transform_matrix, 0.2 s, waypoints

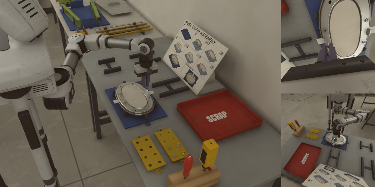R 689 74 952, 0 -1 -100, -100 2 0, 10. Base. Camera 191 -951 1788, 33 71 -62, 91 -41 1
matrix: -0.019 -1.000 0.004 0.689 -1.000 0.019 -0.006 0.074 0.006 -0.004 -1.000 0.952; gripper: 0.010
base: 0.000 0.000 0.000

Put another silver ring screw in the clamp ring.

matrix: -0.018 -1.000 0.002 0.690 -1.000 0.018 -0.001 0.104 0.001 -0.002 -1.000 0.943; gripper: 0.006
